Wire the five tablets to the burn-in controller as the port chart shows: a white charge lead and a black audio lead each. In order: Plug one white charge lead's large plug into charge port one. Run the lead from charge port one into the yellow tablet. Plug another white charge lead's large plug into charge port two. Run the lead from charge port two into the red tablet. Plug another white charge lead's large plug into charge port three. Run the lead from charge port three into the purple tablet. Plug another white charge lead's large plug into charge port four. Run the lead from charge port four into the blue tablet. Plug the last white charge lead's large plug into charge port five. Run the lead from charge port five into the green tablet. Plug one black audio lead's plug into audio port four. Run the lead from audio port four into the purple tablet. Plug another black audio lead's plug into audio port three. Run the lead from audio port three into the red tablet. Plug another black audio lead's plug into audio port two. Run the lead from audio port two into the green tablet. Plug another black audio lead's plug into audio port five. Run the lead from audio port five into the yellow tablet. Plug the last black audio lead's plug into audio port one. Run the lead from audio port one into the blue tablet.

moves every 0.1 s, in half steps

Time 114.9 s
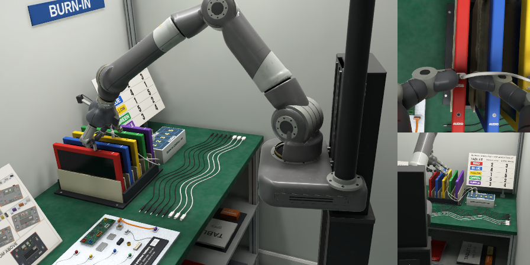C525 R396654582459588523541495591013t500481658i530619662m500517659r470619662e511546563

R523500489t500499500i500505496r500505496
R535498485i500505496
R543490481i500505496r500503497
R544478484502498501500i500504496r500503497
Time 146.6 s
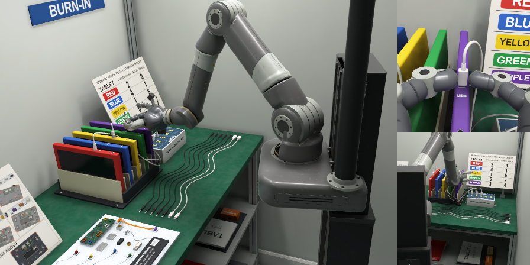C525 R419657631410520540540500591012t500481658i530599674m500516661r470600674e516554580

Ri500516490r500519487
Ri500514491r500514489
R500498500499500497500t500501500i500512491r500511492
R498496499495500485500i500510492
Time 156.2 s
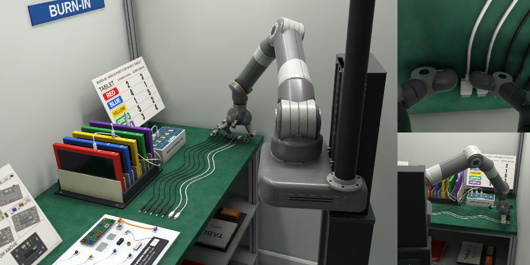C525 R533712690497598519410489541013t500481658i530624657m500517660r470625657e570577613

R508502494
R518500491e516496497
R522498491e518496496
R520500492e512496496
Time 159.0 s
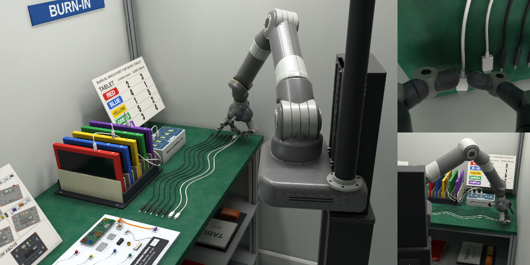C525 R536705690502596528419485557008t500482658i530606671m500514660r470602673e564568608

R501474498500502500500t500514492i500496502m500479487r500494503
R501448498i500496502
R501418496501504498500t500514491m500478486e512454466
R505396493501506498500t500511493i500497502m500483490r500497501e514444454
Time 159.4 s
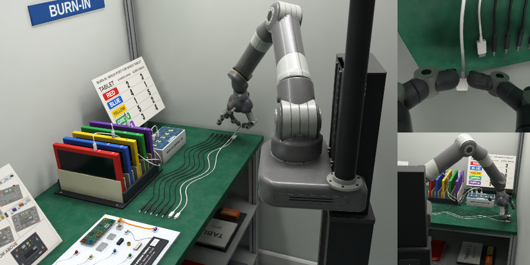C525 R536691689503596529421485559008t500483659i530602673m500514660r470598675e565561604

R508382490503506499500i500496502r500497501e511436444
R508374488503506497500t500513492m500481489r500497501e507436439
R507370487501508496500t500514491i500499500m500479487
R505370485501510496500i500499500m500478487
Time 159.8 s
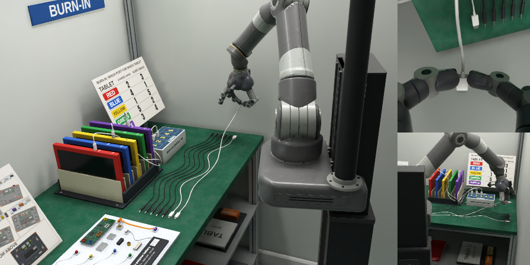C525 R538663687507595531424485563008t500483659i530598675m500514660r470594676e567547590

R506370483503512497500i500499500
R503370480503514497500i500497501
R497370480506518496500
R488374481508522496500e483466441
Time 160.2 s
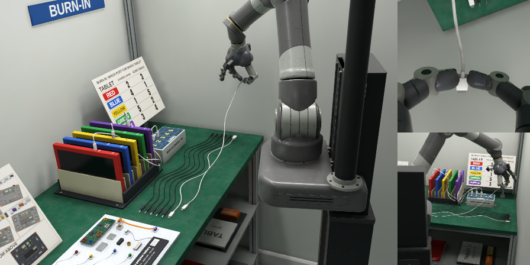C525 R538634682513593534431483571008t500482659i530596676m500514661r470594676e564536574

R471380479511528498500e481474447
R455394478515534501500
R424436480519538507500
R400480484523540514500
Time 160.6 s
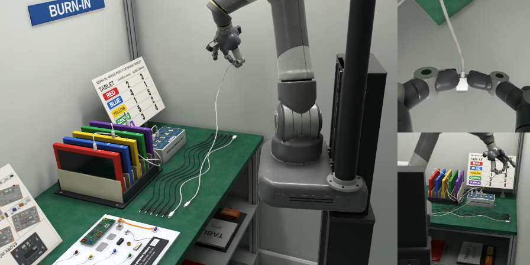C525 R525616678519589542453471583008t500482659i530595676m500514661r470594676e558532564

R392516488524538521500
R391536490522530529500
R395548491521522537500
R401556493520516541500e489504507
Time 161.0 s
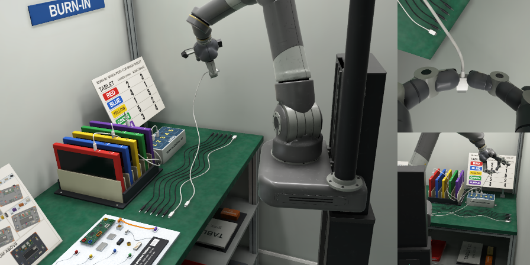C525 R501624676509584553482449584008t500483659i530595676m500514661r470594676e551532565

R408562495516508546500
R411566499512502551500
R419568501509500554500
R427566502506496555500
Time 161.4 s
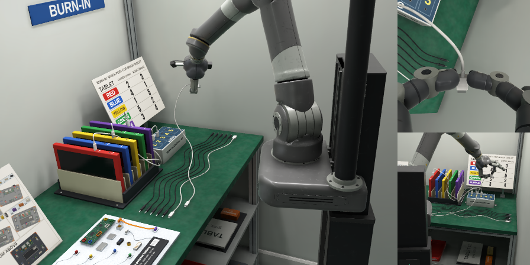C525 R481639677481578560505440580008t500483659i530595676m500514661r470594676e549534569

R444556502502494547500
R459544503499494538500
R465538503499494534500
R465540503498494535500
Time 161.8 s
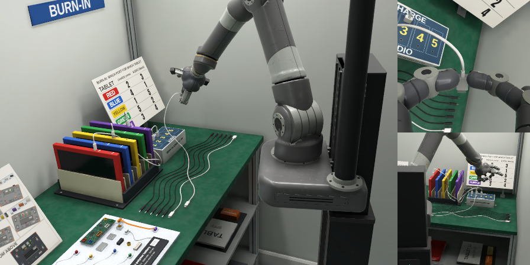C525 R471648677457569558519444581008t500482659i530595676m500514661r470594676e543537572

R456552506495494545500e466534543
R449564514492494554500e487554580
R451572519488494557500
R452574517488494559500
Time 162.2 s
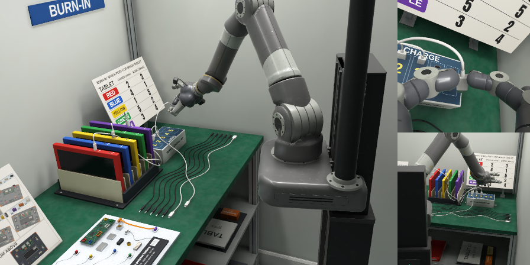C525 R459663679431552551535462586008t500483659i530595676m500514661r470594676e539548587

R452572515486496559500e500604604
R455574518483496555500e483614590
R459570515483496547500e491614580
R468562512487498538500
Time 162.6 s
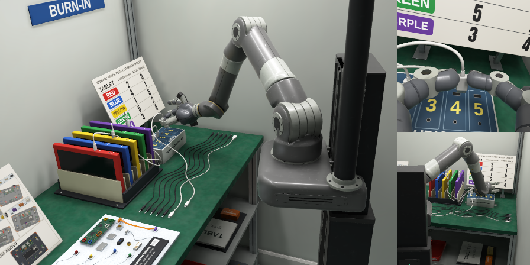C525 R448677682415529544542488590008t500482659i530595676m500514661r470594676e537571607

R479546512491500526500
R486534510493500519500
R492518506i500499501m500481488
Rm500480487
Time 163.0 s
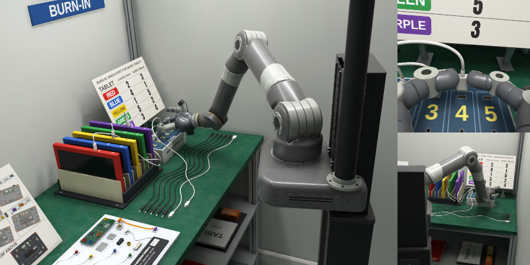C525 R445684684412521543543497590008t500483659i530595676m500514661r470594676e539585614

Rt500511493i500498501m500484491r500499501
Rt500508495i500498501m500490495r500498501
Rt500509494i500499500m500488493r500499500
Rt500510494m500486493
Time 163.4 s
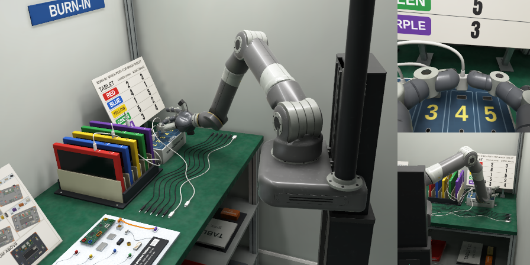C525 R445683684412521543543497590008t500483659i530593677m500514661r470593677e539585614

R500500500m500486492r500501499
Ri500501499
Rr500501500
hold
hold
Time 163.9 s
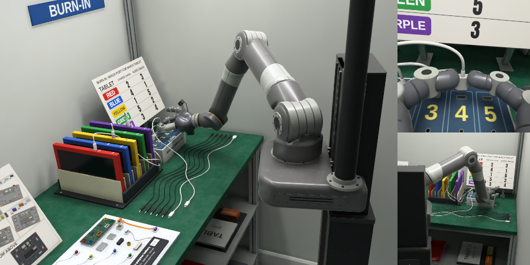C525 R445684684412521543543497590008t500483659i530594676m500514661r470594676e539585614

R502508501
R502516501
R502514501
R500508500
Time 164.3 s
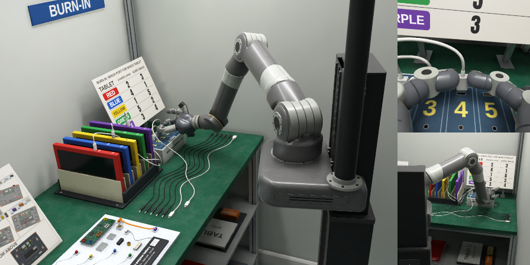C525 R445686684412521543543497590008t500483659i530594676m500514661r470594676e539587615

R498506499
R498506499
R500508500
R500508500499500497500t500511493m500484490
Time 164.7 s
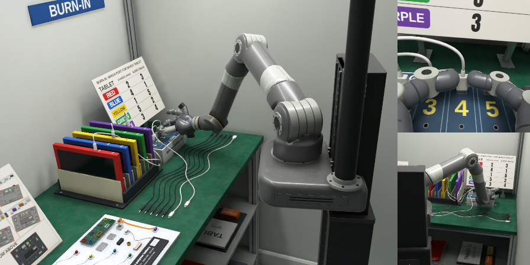C525 R445687684412521543543496590008t500483659i530594676m500514661r470594677e539588615

R500506500494502487500t500512492m500481488
R498504499489502477500t500514491m500479486
Rt500516490m500476484
R500504500498500495500
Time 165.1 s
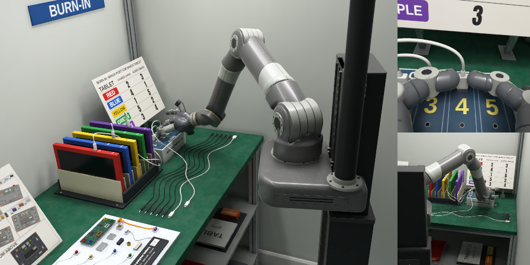C525 R445687684415532542543496590008t500483659i530594676m500514661r470594677e535582612

R502504501t500512492i500498501m500481488r500498501
Rt500514491i500499501m500478486r500499500
Rt500517489m500475483
R502508501t500518487i500501500m500472480r500501499
R502512501t500519487m500471479
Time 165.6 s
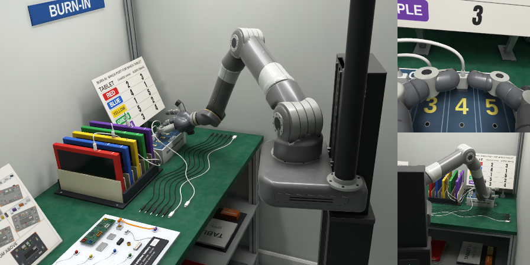C525 R445687684415532542543496590008t500483659i530594677m500514661r470593677e535582612

R502516501
R502520501
R502520501
R502518501
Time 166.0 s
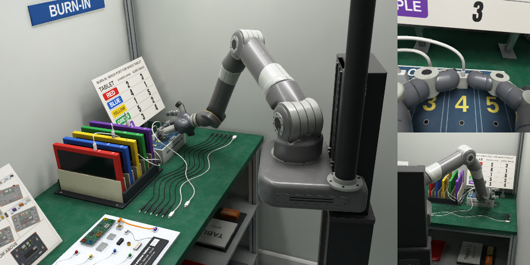C525 R445689684415532542543496590008t500483659i530594677m500514661r470594676e535583613

R503516499
R502518501
R502520501
hold
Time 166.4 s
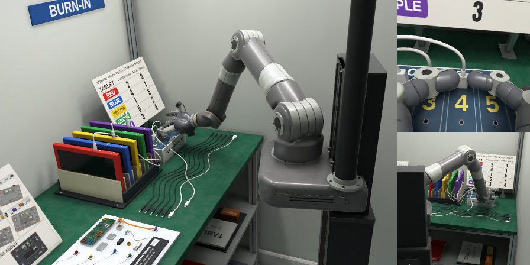C525 R445689684415532542543496590008t500483659i530594677m500514661r470594676e535584613

R500518500
R500516500
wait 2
R500508500t500510494m500484490
R500502500t500499500m500499500
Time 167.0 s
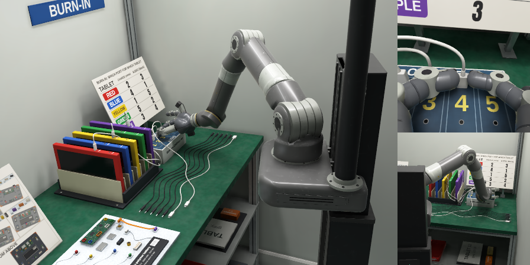C525 R445689684415532542543496590008t500483659i530594677m500514661r470594676e535583613

R500500500t500498500m500501500
R500498500t500497500m500503500
R500496500500500500500t500496500m500504500
R501494498t500498500i500506497r500506498
